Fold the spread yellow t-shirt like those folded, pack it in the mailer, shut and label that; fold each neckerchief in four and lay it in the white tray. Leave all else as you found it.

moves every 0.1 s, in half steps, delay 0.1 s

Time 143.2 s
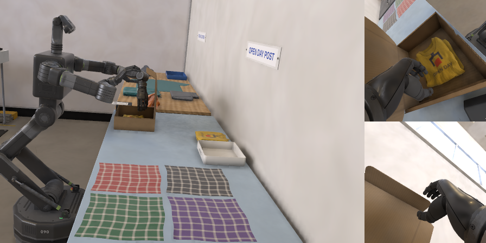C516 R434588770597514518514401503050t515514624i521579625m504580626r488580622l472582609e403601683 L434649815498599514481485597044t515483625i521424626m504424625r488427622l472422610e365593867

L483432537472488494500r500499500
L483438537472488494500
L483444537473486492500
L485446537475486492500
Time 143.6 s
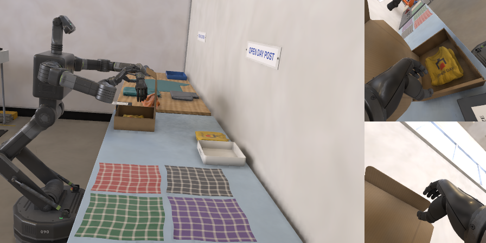C516 R434588770597514518514401503050t515514624i521579625m504580626r488580622l472582609e403601683 L430635822502600495474505596045t515484624i521423626m504423625r487423621l472421610e355591875

L485448539475484492500
L485454539474486494500
L487466533478488494500
L492476523486492495500
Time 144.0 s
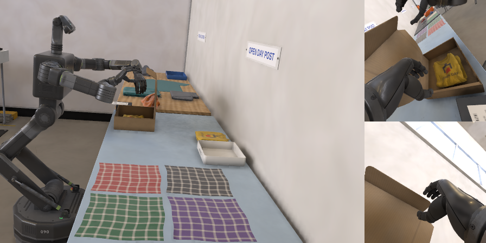C516 R434588770597514518514401503050t515514624i521579625m504580626r488580622l472582609e403601683 L428625829509597478465524590045t515484624i521423626m504423625r487423621l472421610e344591881

L495486510492496497500
hold
hold
R498498498
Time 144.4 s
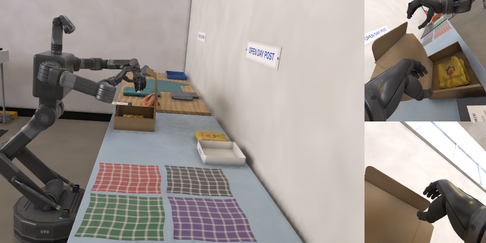C516 R434588770597514518514401503050t515514624i521579625m504580626r488580622l472582609e403601683 L427622832513595471462531587045t515484624i521423626m504423625r487423621l472421610e340591882

hold
R498498498 L500498498
R500498496 L500498496 B499501500
R503498494 L503498494 B498502500
R505498492 L505498492 B497503500
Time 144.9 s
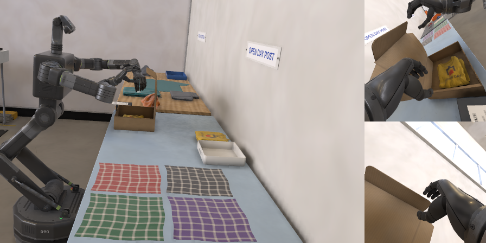C516 R434588770597514518514401503050t515514624i521579625m504580626r488580622l472582609e402601683 L427622832512595471462531587045t515484624i521423626m504423625r487423621l472421610e340591882

R507496493 L507498491 B496504500
R511498489e499490490 L511498489 B494505500
R513498489 L513496487 B493505500
R513498487 L513496487 B493506500
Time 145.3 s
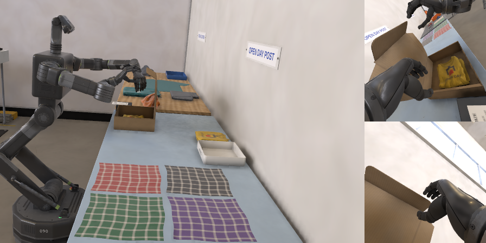C516 R434588770597514518514401503050t515514624i521579625m504580626r488580622l472582609e401600683 L427622832512595471462531587045t515484624i521423626m504423625r487423621l472421610e340592883

R515498483 L515498483 B492507500
R520498482 L519498484 B491508500
R519498484 L519498484 B490509500
R520498482 L520496482e521496490 B490509500
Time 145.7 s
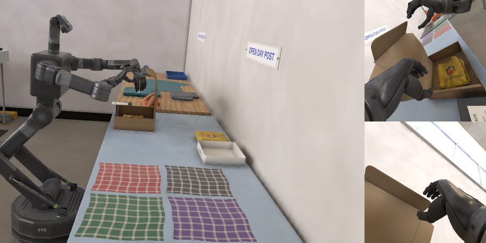C516 R434588770597514518514401503050t515514624i521579625m504580626r488580622l472582609e396599682 L427622832512595471462531587045t515484624i521423626m504423625r487423621l472421610e340592884

R524498480 L524496480 B489510500
R526496478 L526496478 B488510500
R526496476 L526498478 B487511500
R524498478e496488480 L526498478 B487511500
